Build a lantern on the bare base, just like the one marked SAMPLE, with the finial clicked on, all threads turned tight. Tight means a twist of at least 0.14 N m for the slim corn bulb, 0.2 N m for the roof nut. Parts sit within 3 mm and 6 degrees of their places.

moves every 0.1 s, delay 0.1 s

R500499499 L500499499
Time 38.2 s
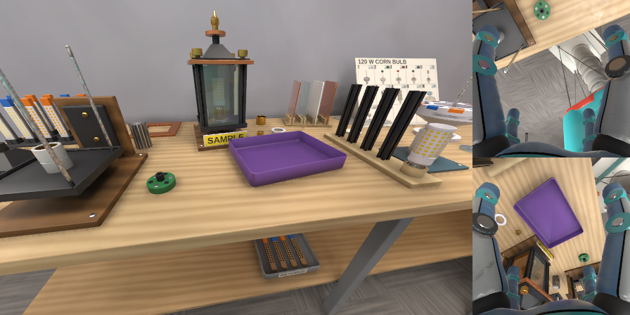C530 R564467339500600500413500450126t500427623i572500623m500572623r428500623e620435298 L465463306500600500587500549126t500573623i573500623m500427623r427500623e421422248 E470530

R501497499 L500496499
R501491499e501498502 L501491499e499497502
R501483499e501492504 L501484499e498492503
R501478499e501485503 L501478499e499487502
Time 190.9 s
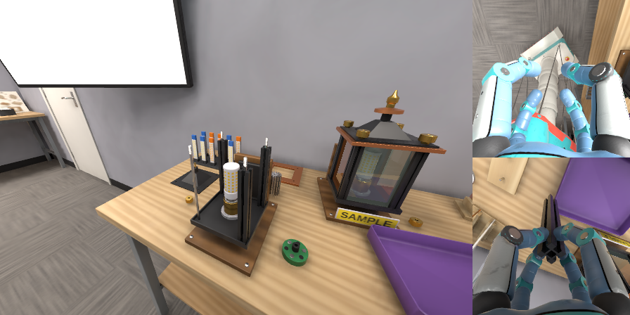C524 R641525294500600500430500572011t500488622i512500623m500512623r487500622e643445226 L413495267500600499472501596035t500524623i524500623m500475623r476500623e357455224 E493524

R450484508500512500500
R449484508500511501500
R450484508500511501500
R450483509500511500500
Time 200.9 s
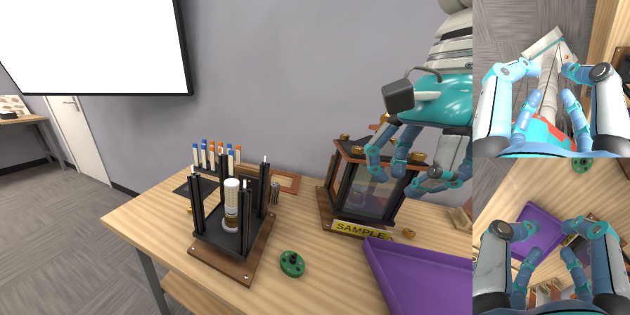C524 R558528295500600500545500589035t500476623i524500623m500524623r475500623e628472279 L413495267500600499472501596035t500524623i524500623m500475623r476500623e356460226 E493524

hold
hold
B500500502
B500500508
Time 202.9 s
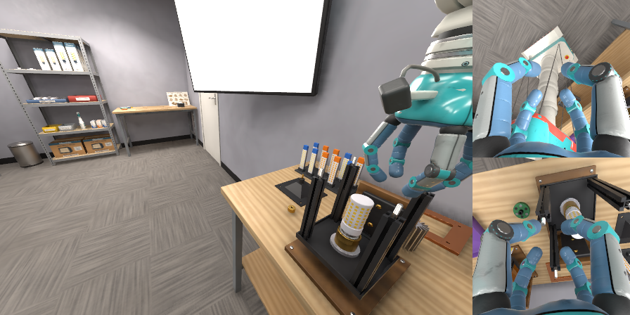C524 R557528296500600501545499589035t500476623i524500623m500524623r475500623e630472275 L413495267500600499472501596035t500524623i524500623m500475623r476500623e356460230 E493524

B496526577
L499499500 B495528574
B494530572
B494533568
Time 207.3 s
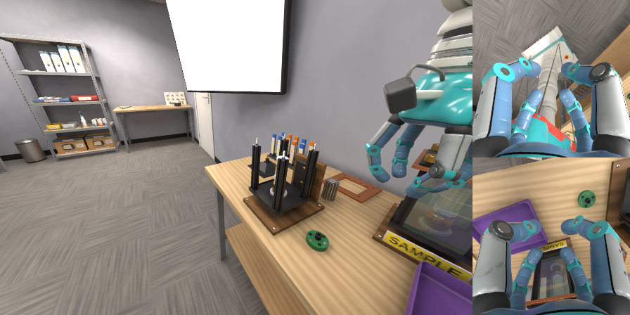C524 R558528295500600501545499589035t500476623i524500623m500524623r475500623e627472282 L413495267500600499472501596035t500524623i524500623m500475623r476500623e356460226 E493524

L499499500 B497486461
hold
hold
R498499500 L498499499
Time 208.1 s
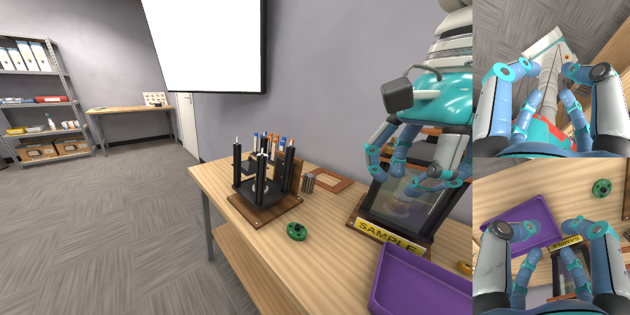C524 R557528295500600500545500589035t500476623i524500623m500524623r475500623e628472279 L413495267500600499472501596035t500524623i524500623m500475623r476500623e356460226 E493524

hold
hold
B500500500 E495500
E476500
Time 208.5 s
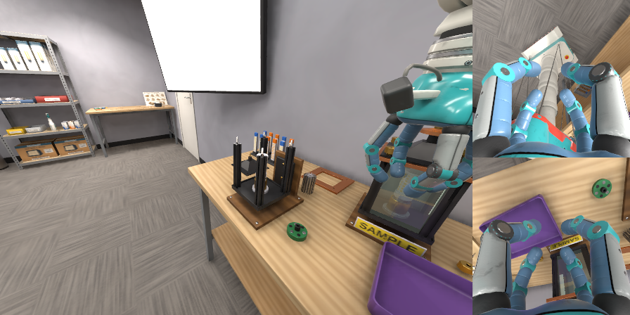C524 R557528295500600500545500589035t500476623i524500623m500524623r475500623e628472280 L413495267500600499472501596035t500524623i524500623m500475623r476500623e356460225 E493524

E445500
E412500
E386500
L500499499 E373500
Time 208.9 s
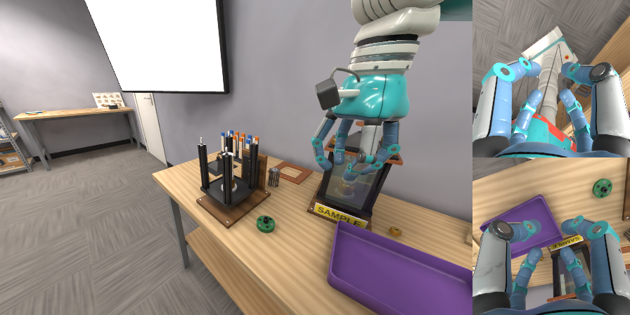C524 R526528312500600500507500600035t500476623i524500623m500524623r475500623e598472325 L405495230500600499437501578035t500524623i524500623m500475623r476500623e368460170 E470524

E375500
E393500
E425500
hold
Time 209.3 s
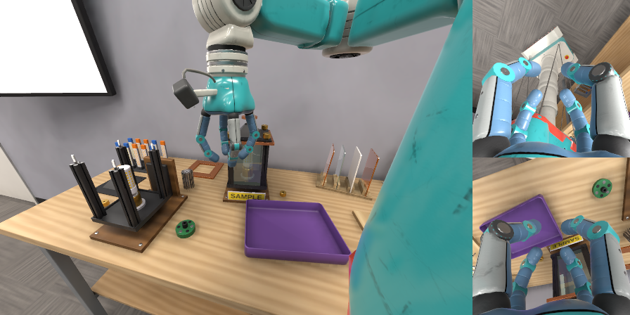C524 R488528315500600500464499593035t500476623i524500623m500524623r475500623e547472358 L413495189500600499410501543035t500524623i524500623m500475623r476500623e406460119 E445524

hold
R500499499
hold
hold
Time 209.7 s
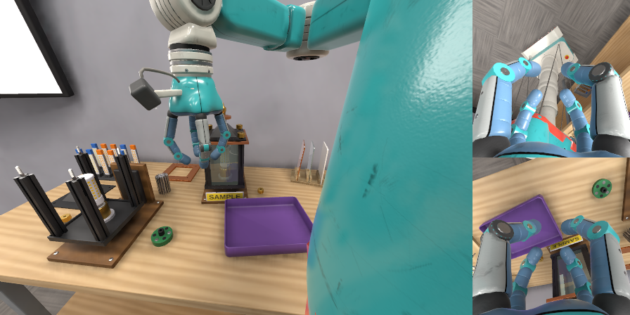C524 R484528315500600500461500592035t500476623i524500623m500524623r475500623e542472359 L414495186500600499408501540035t500524623i524500623m500475623r476500623e409460116 E443524

hold
hold
R510501511500504500500t500501500m500499500
R520503524500508500500t500509496i488500495m500487495r513500495
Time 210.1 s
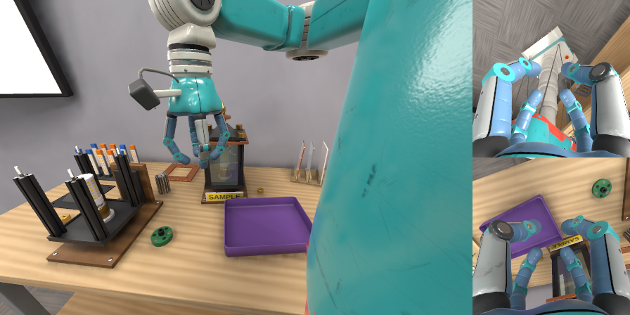C524 R486529317500600501463499593035t500476623i524500623m500524623r475500623e545472359 L414495186501600499408501540035t500524623i524500623m500475623r476500623e410460116 E443524

R528505533500512500500t500503500i498500500m500497500r503500500
R533506537500514500500t500508497i489500496m500488496r511500496
R535506539500514500500t500517491i476500486m500476486r523500486
R536506540500515500500t500503499i496500499m500495499r504500499 L500499500
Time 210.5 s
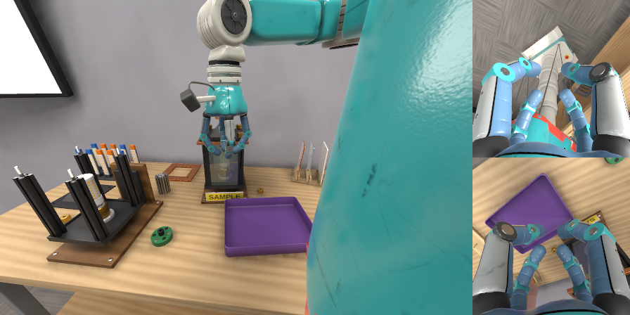C524 R501532335500600500485500599003t500491617i507500616m500507616r493500616e567464356 L414495186501600499408501540035t500524623i524500623m500475623r476500623e409460116 E443524

R536506538500515500500t500492504i510500505m500510505r491500505
R537506537500515500500
R538506537500515500500t500493503
R538506536500515500500
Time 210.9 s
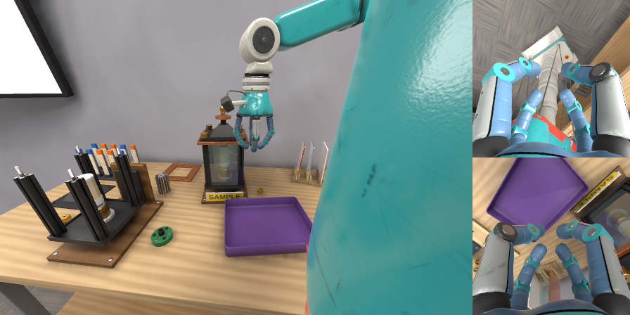C524 R518535352500600500509500600027t500479623i520500623m500519623r481500623e583453347 L414495186500600499408501540035t500524623i524500623m500475623r476500623e409460116 E443524

R539506534500515500500
R540507533500515500500
R541507532500515500500
R542506532500515500500
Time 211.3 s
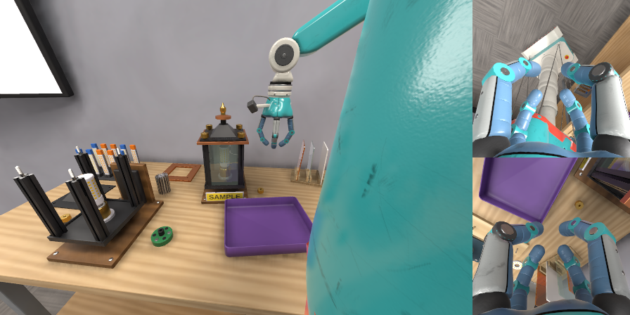C524 R534539365500600500529500596028t500479623i521500623m500520623r480500623e589445339 L414495186500600499408501540035t500524623i524500623m500475623r476500623e409460116 E443524

R543506531500515500500
R543507529500515500500
R544507528500515500500
R545507527500515500500
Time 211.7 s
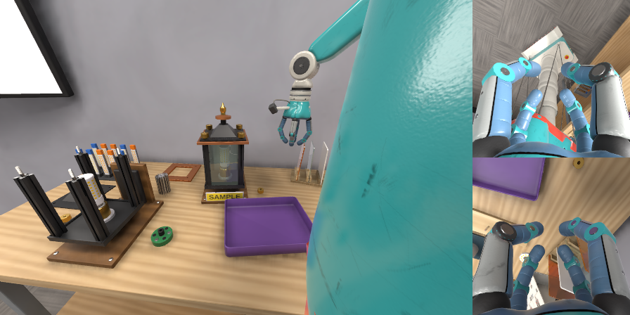C524 R556542379500600500553501585028t500479623i521500623m500520623r480500623e591442336 L414495186500600499408501540035t500524623i524500623m500475623r476500623e409460116 E443524

R545506526500515500500
R546506525500515500500
R546507524500515500500
R547507523500516500500
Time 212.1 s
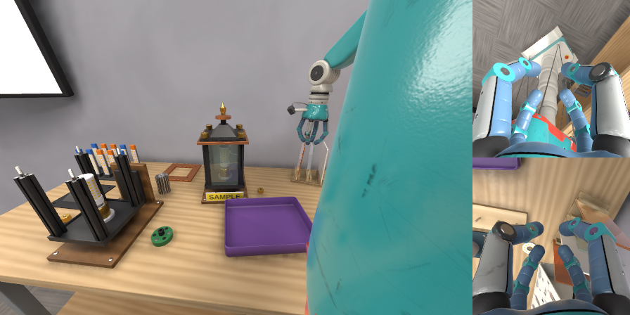C524 R574545389500600499569501572028t500479623i521500623m500520623r480500623e591444337 L414495186500600499408501540035t500524623i524500623m500475623r476500623e409460116 E443524

R547507522500515500500
R548507521501515500500
R548507519501515500500
R546506518500515500500
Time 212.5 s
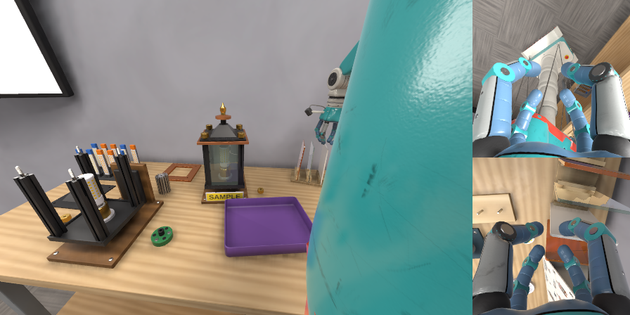C524 R595549399499600500584500554028t500479623i521500623m500520623r480500623e590451341 L414495186500600499408501540035t500524623i524500623m500475623r476500623e409460116 E443524

R538505515500512500500
R529505511500508499500
R516502505
hold
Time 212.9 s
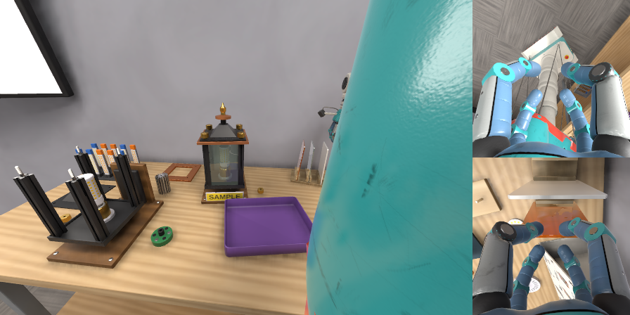C524 R608551403500600500590500543028t500479623i521500623m500520623r480500623e588459345 L414495186500600499408501540035t500524623i524500623m500475623r476500623e409460116 E443524

hold
R500499500
hold
R501500500t500504500i496500500m500496500r504500500
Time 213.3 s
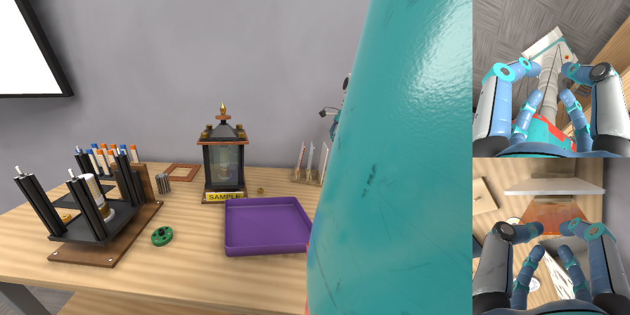C524 R608551403500600500590500543028t500479623i521500623m500520623r480500623e588459345 L414495186500600499408501540035t500524623i524500623m500475623r476500623e409460116 E443524

R503505500t500505500m500495500
R505511502i495500500m500495500r505500500
R506515502t500505500i495500500m500494500r505500500
R504518501t500505500i495500500m500494500r505500500
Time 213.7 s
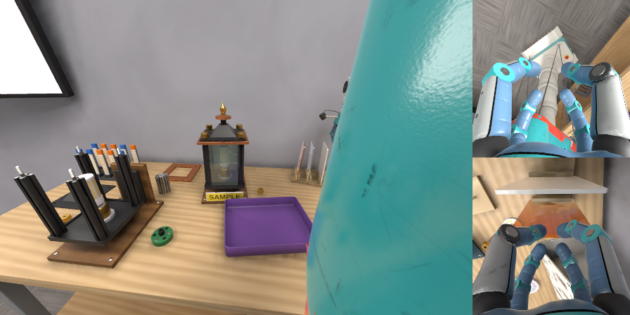C524 R610556404500600500590500543018t500485623i516500623m500515623r484500623e588463347 L414495186500600499408501540035t500524623i524500623m500475623r476500623e409460116 E443524

R502517499t500505500i495500500m500494500r505500500e506516499
R501509499t500505500i495500500m500494499r505500500
Rt500505500i495500500m500494499r505500500
Rt500499500i495500500m500499500r505500500
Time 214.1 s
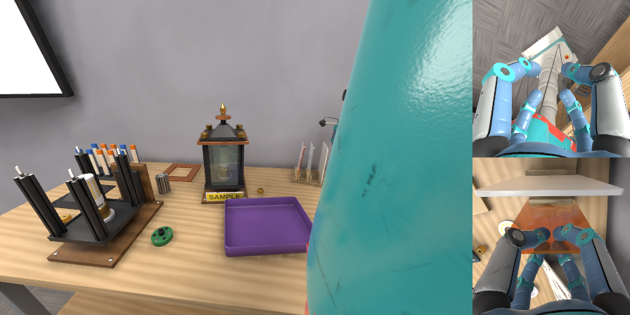C524 R611560404500600500590500543007t500490624i511500624m500510624r489500624e589468347 L414495186500600499408501540035t500524623i524500623m500475623r476500623e409460116 E443524

Rt500509495i488500493m500487493r513500493
Rt500521485i472500477m500470476r529500477
Rt500530475i462500460m500460459r538500460
Rt500530474i462500459m500461457r538500458
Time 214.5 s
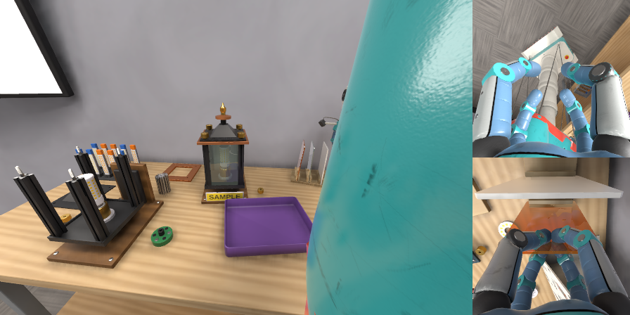C524 R611561404501600500590500543002t500492622i508500622m500508623r492500622e589468346 L414495186500600499408501540035t500524623i524500623m500475623r476500623e409460116 E443524

R500496500t500528475
R500491500
R499485500
R499481500
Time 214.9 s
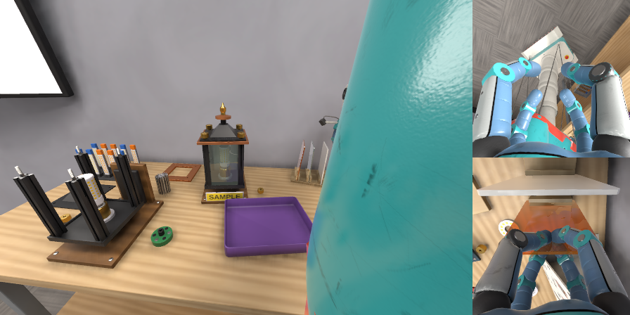C524 R611557404501600500590499543002t500493622i508500622m500508622r492500622e589465346 L414495186500600499408501540035t500524623i524500623m500475623r476500623e409460116 E443524

R500479500
R500479500
R500482499
R500490499500500501500
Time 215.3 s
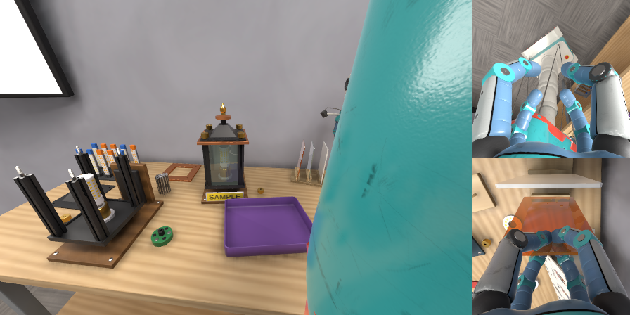C524 R610549404500600500590500543002t500493621i508500622m500508622r492500622e589460345 L414495186500600499408501540035t500524623i524500623m500475623r476500623e409460116 E443524

R501496499
hold
Rt500527477
E504500
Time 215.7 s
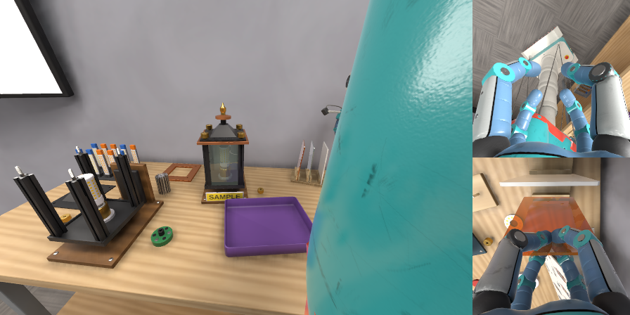C524 R611549404500600500590500543002t500493621i508500622m500508622r492500622e589459344 L414495186500600499408501540035t500524623i524500623m500475623r476500623e409460116 E443524

E523500
E554500
E587500
E610500
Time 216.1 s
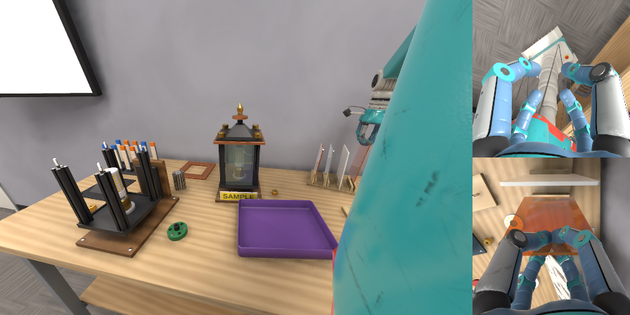C524 R651549371500600500598500519002t500493621i508500622m500508622r492500622e616459319 L406495209500600499421501562035t500524623i524500623m500475623r476500623e384460142 E457524

E617500
E605500
E576500
hold
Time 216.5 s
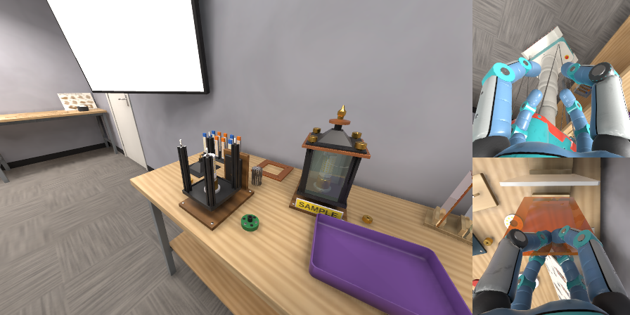C524 R695549300500600500598500479002t500493621i508500622m500508622r492500622e642459266 L407495247500600499452501588035t500524623i524500623m500475623r476500623e360460194 E480524

hold
hold
hold
R500498500
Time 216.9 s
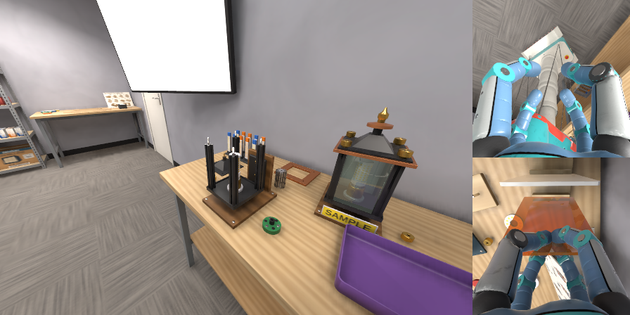C524 R699549288500600500596500473002t500493621i508500622m500508622r492500622e644459257 L408495253500600499457501590035t500524623i524500623m500475623r476500623e358460203 E484524

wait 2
R498484503500499500500
R496469506500497500500
R495456508500496499500
R493451510500496500500t500526478i462501459r538501458
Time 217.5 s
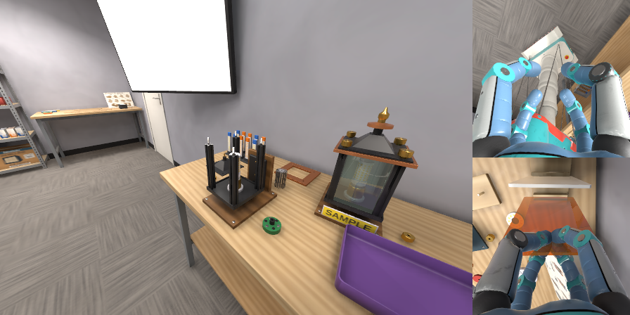C524 R698535291500600500597500477002t500493621i508500622m500508622r492500622e643452256 L408495253500600499457501590035t500524623i524500623m500475623r476500623e358460203 E484524

R492448513500495500500
R490450516500494500500
R485456522500490500500
R480463530500485500500
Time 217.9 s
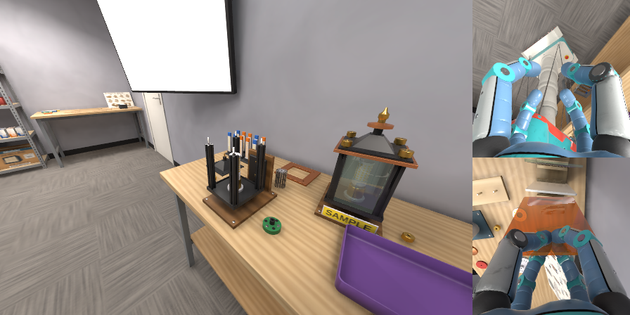C524 R693517298500600500599500487002t500493621i508500622m500508622r492500622e639443253 L408495253500600499457501590035t500524623i524500623m500475623r476500623e358460203 E484524

R476472536500482500500
R474479539500480500500
R472482539500480500500
R470483539500480501500
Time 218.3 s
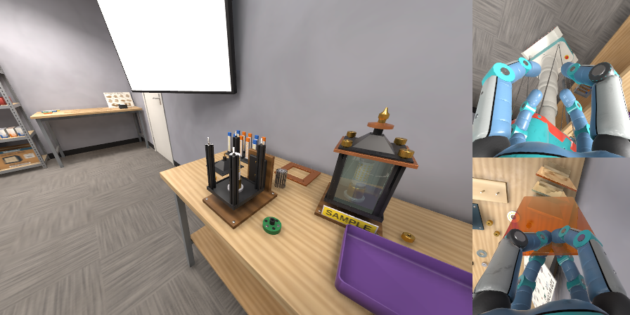C524 R680506318500600500598500521002t500493621i508500622m500508622r492500622e640445256 L408495253500600499457501590035t500524623i524500623m500475623r476500623e358460203 E484524

R469483538500480500500
R468483537500479500500
R467483535500478500500
R466483534501478500500t500526479i462501459m500461456r538501458
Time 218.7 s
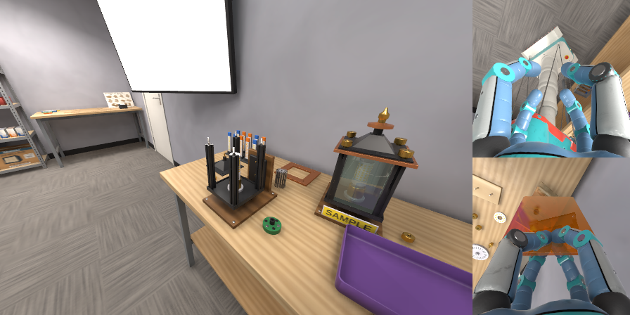C524 R665499334500600500586500552002t500493621i508500622m500508622r492500622e640457266 L408495253500600499457501590035t500524623i524500623m500475623r476500623e358460203 E484524

R465482533501478500500
R464482533500478500500
R462482531500478500500i462501459r538501458
R460482529500477500500i462501459r538501458
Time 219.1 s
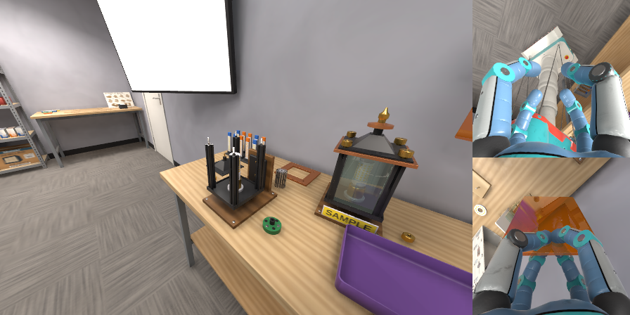C524 R648492349500600500563500578002t500493621i508500622m500508622r492500622e634462281 L408495253500600499457501590035t500524623i524500623m500475623r476500623e358460203 E484524

R460481526500477500500i462501459r538501458
R458481524501477501500i462501459r538501458e477493526
R457481523501477501500i462501459r538501458e477487520
R456481521501476501500i462501459r538501458e475487522
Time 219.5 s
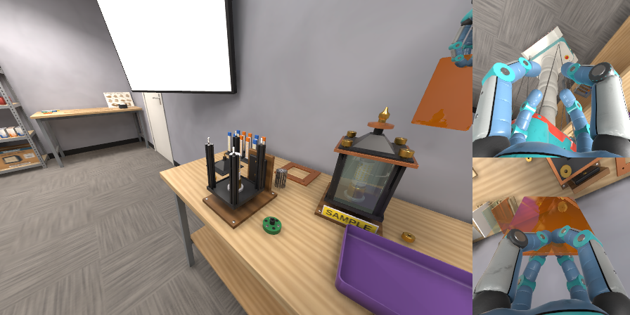C524 R632485359499600500536500593002t500493621i508500622m500508622r492500622e623459293 L408495253500600499457501590035t500524623i524500623m500475623r476500623e358460203 E484524

R455480520501476501500i462501459r538501458e473487520
R454481518501476500500i462501459r538501458e472487519
R453480515501476500500i462502459r538501458e472486516
R453481512501476501500i462502459r538501458e473485513
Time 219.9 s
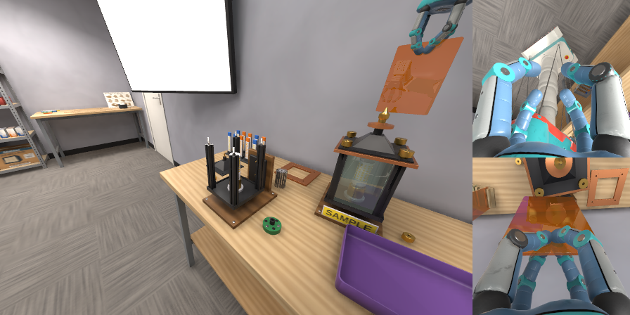C524 R612477368499600501499499600002t500493621i508500622m500508622r492500622e611453301 L408495253500600499457501590035t500524623i524500623m500475623r476500623e358460203 E484524

R452481511501474501500i462502459r538502458e470484513
R451483509501474500500i462502459r538502458e469487513
R450492505501477500500i462502459r538502458e479494509
R451502502501481501500t500525480i462502459r538502458e488498505
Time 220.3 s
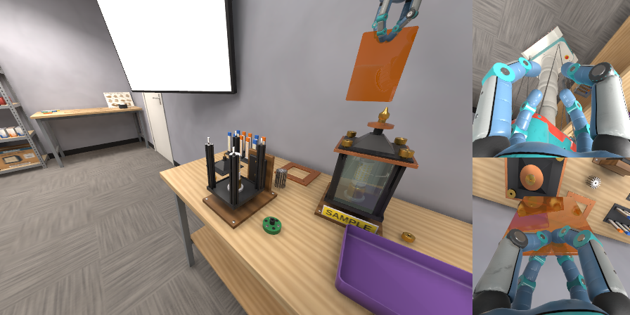C524 R590472372498600501462498592002t500493621i508500622m500508622r492500622e599448306 L408495253500600499457501590035t500524623i524500623m500475623r476500623e358460203 E484524

R452508499501480501500i462502459r538502458e492500503
R451512496501477500500i462502459r538502458e493503504
R450514496501476500500i462502459r538502458e490507506
R451515496501478501500i462502459r538502458e487509508
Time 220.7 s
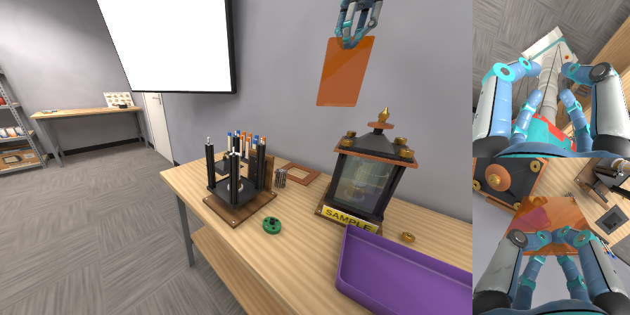C524 R567477372497600501433497574002t500493621i508500622m500508622r492500622e595449308 L408495253500600499457501590035t500524623i524500623m500475623r476500623e358460203 E484524

R451514494501479501500i462502459r538502458e485509508
R451514492501478500500i462502459m500461455r538502457e483508507
R451513490501479500500i462502459r538502457e481507507
R451513488501480501500i462502458r538502457e482508506
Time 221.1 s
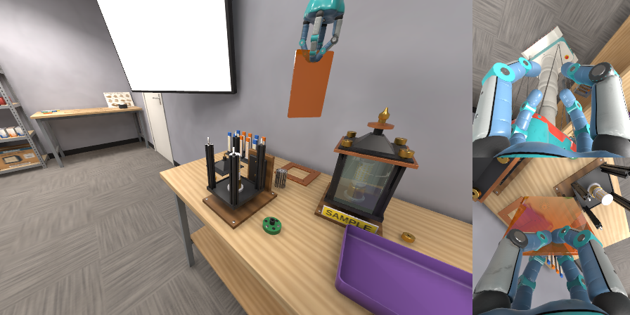C524 R545485369496600501413496548002t500493621i508500622m500508622r493500622e587453312 L408495253500600499457501590035t500524623i524500623m500475623r476500623e358460203 E484524

R452512486501481501500i462502458r538502457e480506506
R453512485501481500500i462502458r538502457
R453512485502480500500i462502458r538502457
R454512486502481501500i462502458r538502457
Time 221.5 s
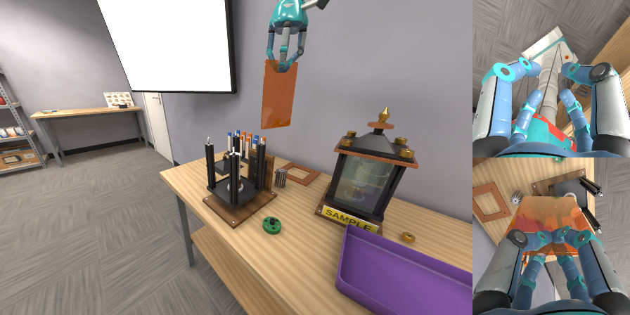C524 R524491363495600502402495520002t500493621i508500622m500508622r493500622e578456314 L408495253500600499457501590035t500524623i524500623m500475623r476500623e358460203 E484524

R463510489501485501500i462502458r538502457
R474508492500490500500i462502458r538502457
R486504495500495500500i462502459r538502458
Ri462502459r538502458
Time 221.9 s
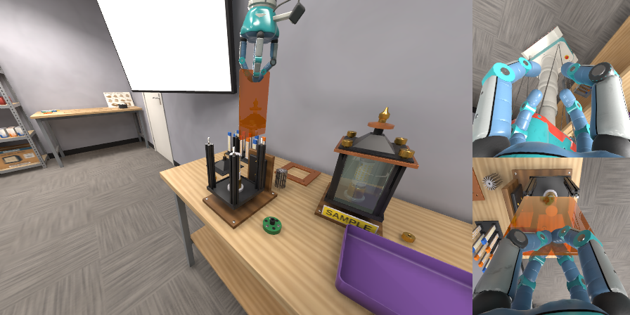C524 R511496359495600501400495503002t500493621i508500622m500508622r493500622e570458315 L408495253500600499457501590035t500524623i524500623m500475623r476500623e358460203 E484524

Rt500525481i462502459r538502458
Ri462502458r538502457
Ri462502458r538502457
Ri462502458r538502457
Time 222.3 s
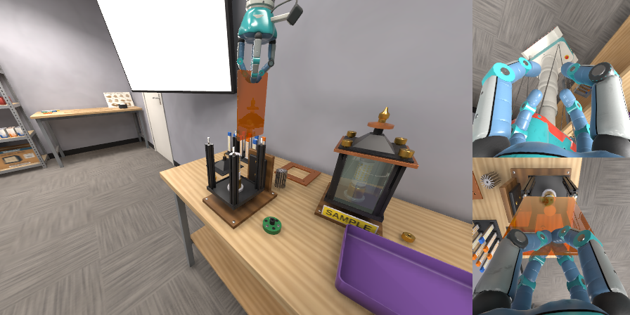C524 R511496359495600501400495503002t500493622i508500622m500508622r493500622e570458315 L408495253500600499457501590035t500524623i524500623m500475623r476500623e358460203 E484524

R500502499500499500500i462502458r538502457
R499510499i462502458r538502457
R498516499500499500500i462502458r538502457
R498517499500498500500i462502458r538502457
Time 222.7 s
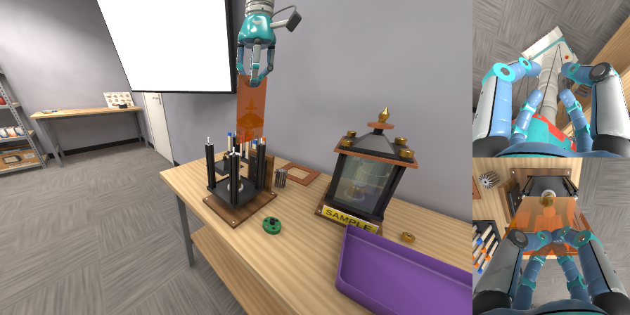C524 R510501359495600501400495501002t500493622i508500622m500508622r493500622e570461315 L408495253500600499457501590035t500524623i524500623m500475623r476500623e358460203 E484524

R498513499i462502458r538502457
R499508499i462502458r538502457
R500504499i462502458r538502457
R500504499i462502458r538502457
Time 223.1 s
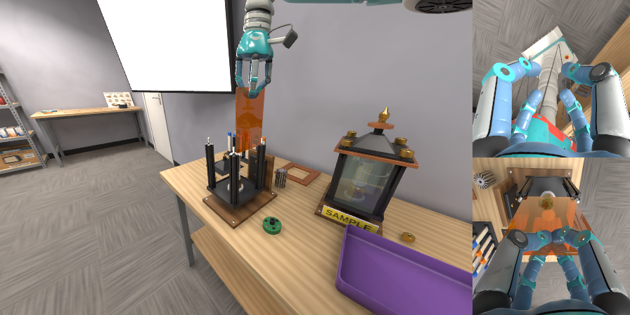C524 R510506360495600501400495500002t500493622i508500622m500508622r493500622e570464316 L408495253500600499457501590035t500524623i524500623m500475623r476500623e358460203 E484524

R500502499i462502458m501460454r538502457
R500500499i462502458r538502457
Ri462502458r538502457
Ri462502458r538502457
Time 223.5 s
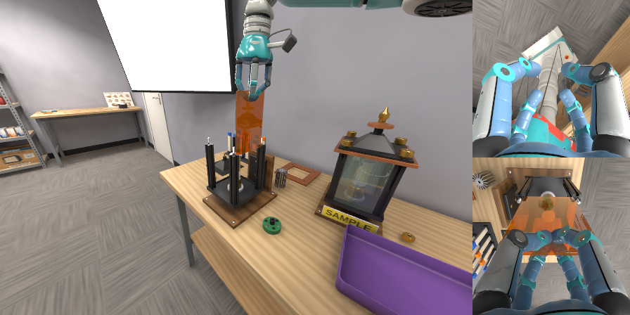C524 R510506360494600501400494500002t500493622i508500622m500508622r493500622e570464316 L408495253500600499457501590035t500524623i524500623m500475623r476500623e358460203 E484524

Ri462502458r538502457
R500504499i462502458r538502457
R500516499i462502458r538502457e505506499
R501528499t500524481i462502458r538502457
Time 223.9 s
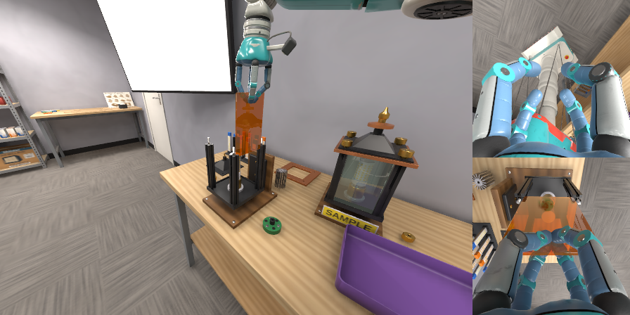C524 R510510360494600501400494500002t500493622i508500622m500508622r493500622e571466316 L408495253500600499457501590035t500524623i524500623m500475623r476500623e358460203 E484524

R501535499i462502458r538502457
R500540499i462502458m501460454r538502457
R500541499i462502458m501460454r538502457
R500539499i462502458m501460454r538502457
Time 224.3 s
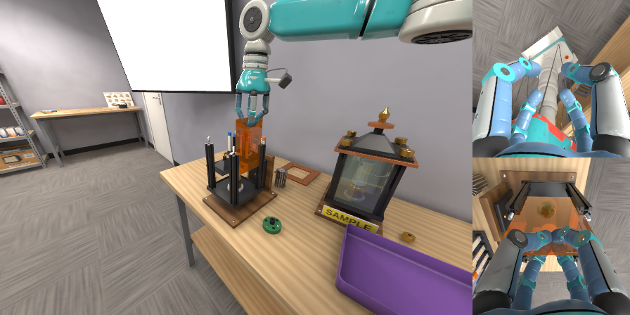C524 R510530359495600501400495500002t500493622i508500622m500508622r493500622e572475316 L408495253500600499457501590035t500524623i524500623m500475623r476500623e358460203 E484524

R500539499i462502458m501460454r538502457
R501535499i462502458m501460454r538502457
R501527499i462502458m501460454r538502457
R500519500i462502458m501460454r538502457
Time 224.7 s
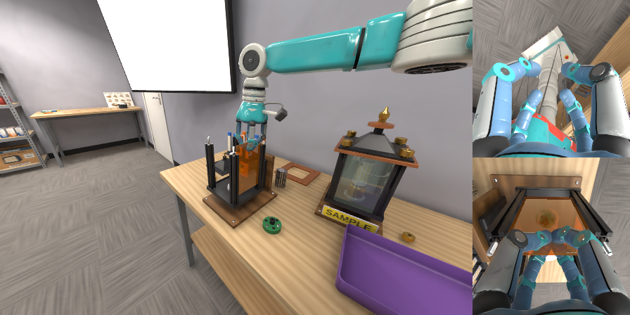C524 R510545359494600501400494500002t500493622i508500622m500508622r493500622e571483315 L408495253500600499457501590035t500524623i524500623m500475623r476500623e358460203 E484524

R500512499i462502458m501460454r538502457
R500506499501500500500t500524482i462502458m501460454r538502457
Ri462502458m501460454r538502457
Ri462502458m501460454r538502457
